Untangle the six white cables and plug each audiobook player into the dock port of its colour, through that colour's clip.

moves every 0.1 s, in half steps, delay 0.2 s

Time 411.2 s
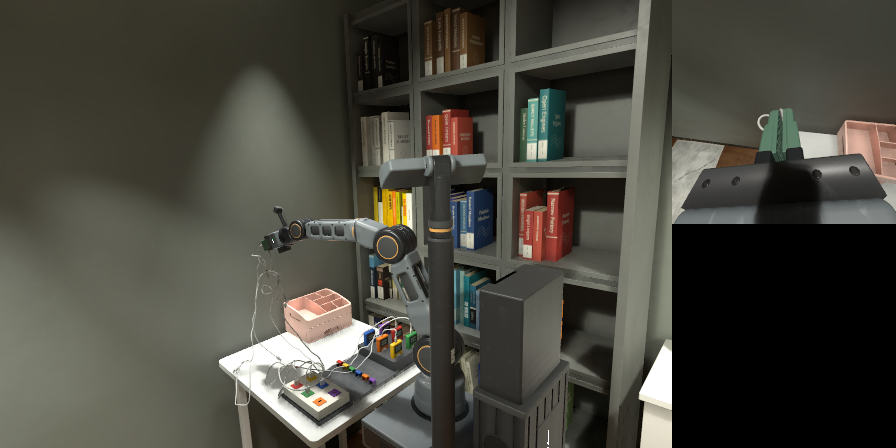C510 R428575587424533555559500581003e535563509

R500490500
R500496500
hold
hold
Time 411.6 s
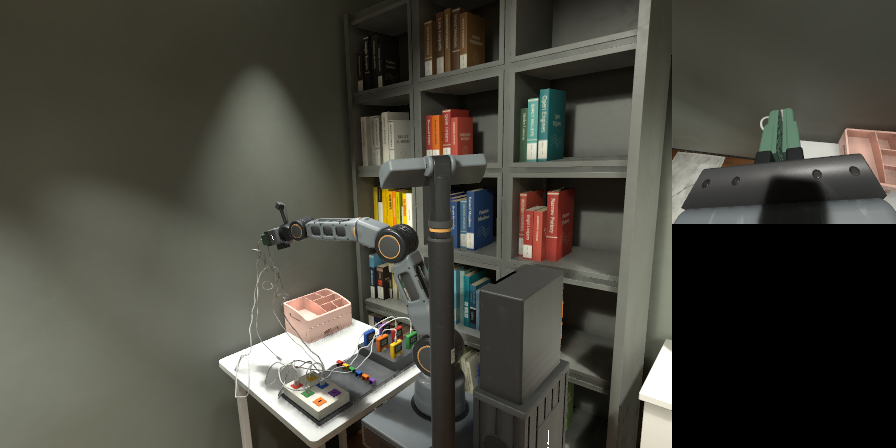C510 R428570587423527558560501580003e535562509

hold
hold
hold
hold
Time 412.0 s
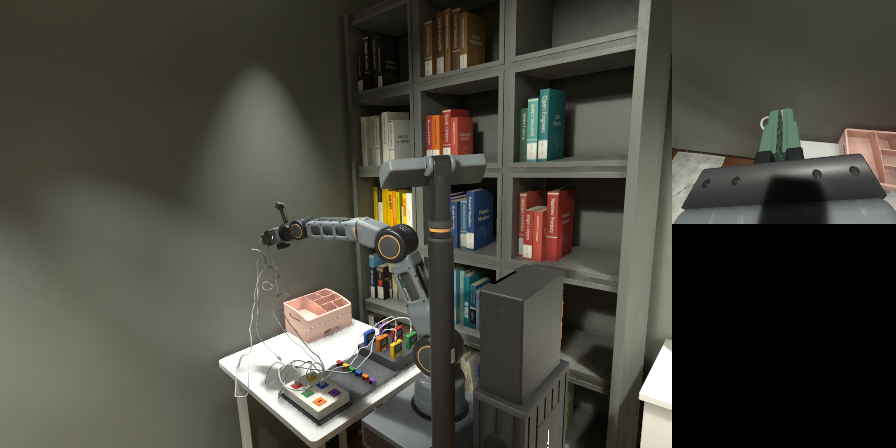C510 R428570587423527558560500580003e535562509

hold
R519504516499504497500
R538510533497508497500
R549512542497510497500
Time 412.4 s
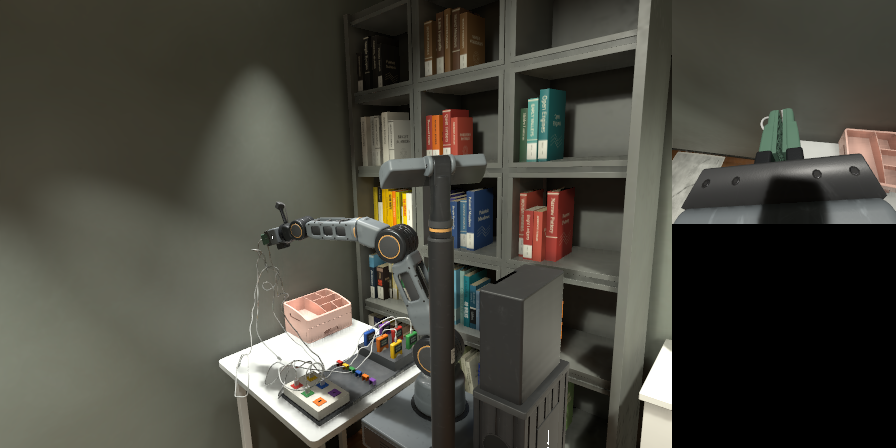C510 R428570587423527558560500580003e535562509

R546512539497508497500
R529508522499506497500
R513504510
hold
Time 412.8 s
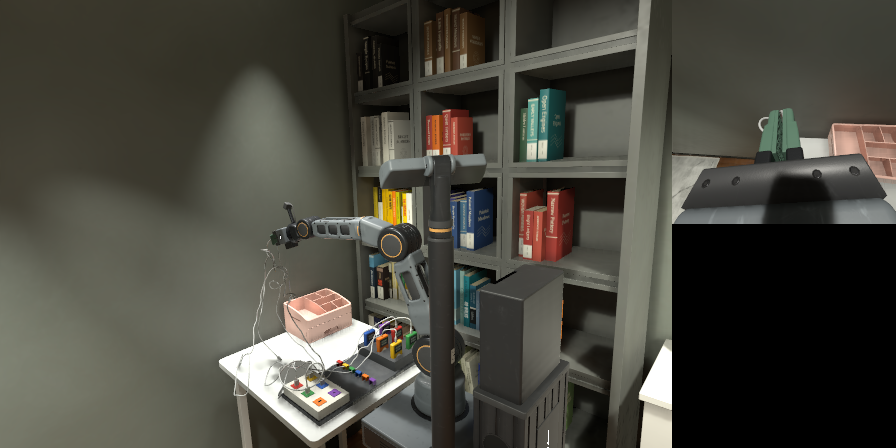C510 R437572595427530561565500576003e538562509

hold
R500498500
R499502497
R495520496
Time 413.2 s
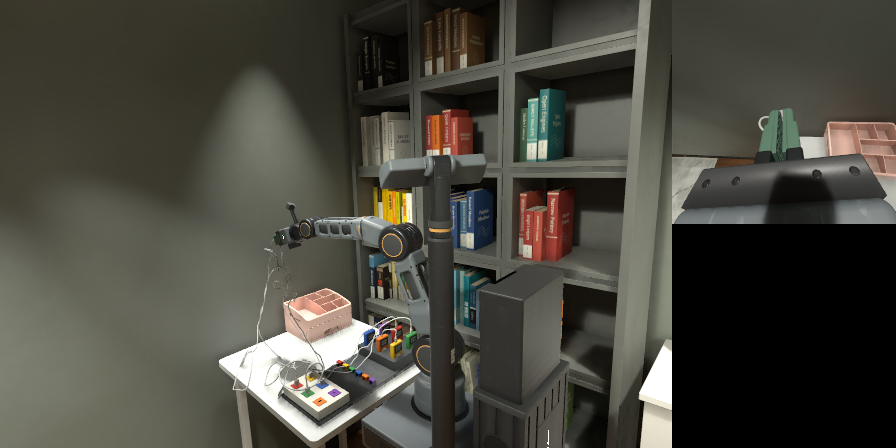C510 R438573596428531562566500575003e538561509

R493538492
R492550490
R492550490
R492550490
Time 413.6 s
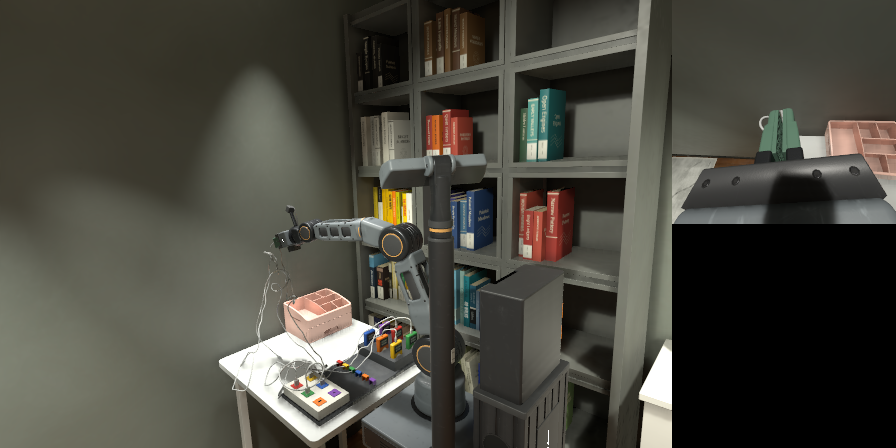C510 R438577595428531563566500575003e538561509

R491550491
R493532492
R495490496
R499450497
